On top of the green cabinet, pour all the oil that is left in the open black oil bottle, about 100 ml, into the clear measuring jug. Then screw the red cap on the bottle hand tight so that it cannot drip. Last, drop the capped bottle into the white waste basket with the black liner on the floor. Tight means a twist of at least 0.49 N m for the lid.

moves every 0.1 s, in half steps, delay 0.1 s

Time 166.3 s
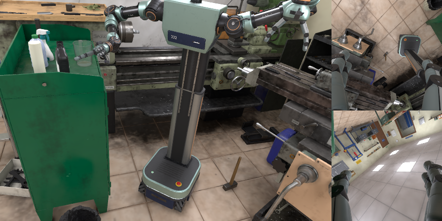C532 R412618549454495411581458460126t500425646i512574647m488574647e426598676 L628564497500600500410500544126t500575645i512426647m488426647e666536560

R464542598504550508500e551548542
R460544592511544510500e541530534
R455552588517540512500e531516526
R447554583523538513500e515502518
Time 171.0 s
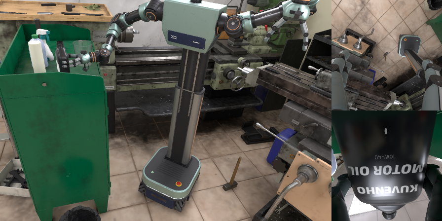C532 R368639579413500451549500413110t500436646i512563647m488563647e430603678 L628563498500600500410500544126t500575645i512426647m488426647e666536560

R500468506494502500500
R503468510485502499500
R505470515475502499500
R506476524465504498500
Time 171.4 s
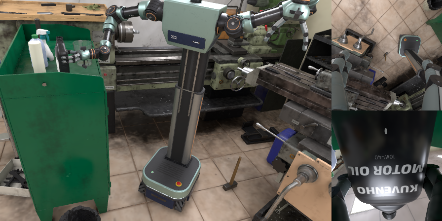C532 R368633581413496451549492413110t500436646i512563647m488563647e423591675 L628563498500600500410500544126t500575645i512426647m488426647e666536560

R507482532456506499500
R510486538451504499500
R514488539451502499500
R517490536451502501500
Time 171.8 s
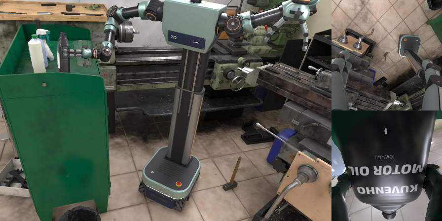C532 R370630587411483458546463419110t500436646i512563647m488563647e429598679 L628563498500600500410500544126t500575645i512426647m488426647e666536560

R519490535451500501500
R522490533452498504500
R526494535452496504500
R530494534452496504500
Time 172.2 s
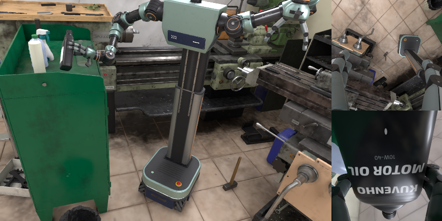C532 R374628595411468467546436438110t500436646i512563647m488563647e438610683 L628563498500600500410500544126t500575645i512426647m488426647e666536560

R533494533453494506500
R531494531457494506500
R527496525466494505500
R520498516475494504500
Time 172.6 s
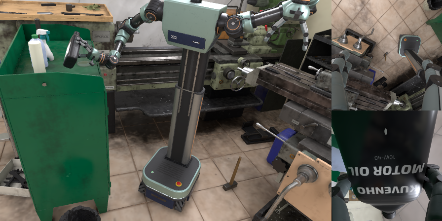C532 R380627602414456475551421465110t500436646i512563647m488563647e447618685 L628563498500600500410500544126t500575645i512426647m488426647e666536560

R511498510484496503500
R507498505
R503498503497500501500
hold
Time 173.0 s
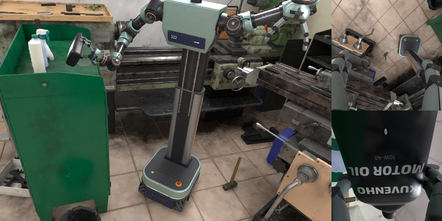C532 R383627603415452478553419473110t500436646i512563647m488563647e449620685 L628563498500600500410500544126t500575645i512426647m488426647e666536560

hold
R502494501494500500500
R502490501487498502500
R505486504478496503500
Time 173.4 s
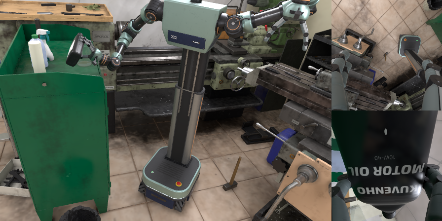C532 R383626603416450480553418478110t500436646i512563647m488563647e450621685 L628563498500600500410500544126t500575645i512426647m488426647e666536560

R508482507469494504500
R509478510460492505500
R510474512456490505500
R509476516456490505500
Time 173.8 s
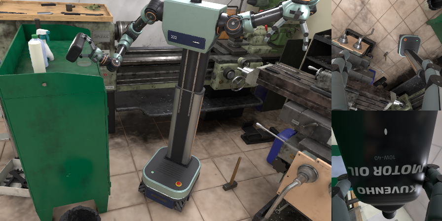C532 R384623605417445488556417500110t500436646i512563647m488563647e452625682 L628563498500600500410500544126t500575645i512426647m488426647e666536560

R511474517457490508500
R511476517463492508500t500535500m500472501
R509480516467492509500
R508480518467494509500
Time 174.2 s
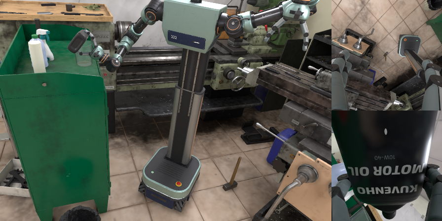C532 R386618608421439500558424528110t500436646i512563647m488563647e453627680 L628563498500600500410500544126t500575645i512426647m488426647e666536560

R508480518469496510500
R509480516469496510500
R507482515469496510500t500536500i500471501m500471501
R506482517467498509500
